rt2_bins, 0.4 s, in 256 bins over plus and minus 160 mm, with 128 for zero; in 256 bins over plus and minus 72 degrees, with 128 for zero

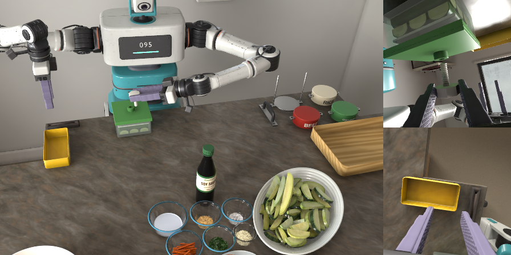R 351 -358 191, 0 0 -100, -100 -7 0, 50. L 293 -60 149, -30 -92 -27, 95 -32 5, 42. Base. Camera 1623 -128 1022, -77 17 -61, 19 98 3

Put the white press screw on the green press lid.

0 128 128 128 128 128 128 155 125 116 127 123 135 132 191 128 128 128
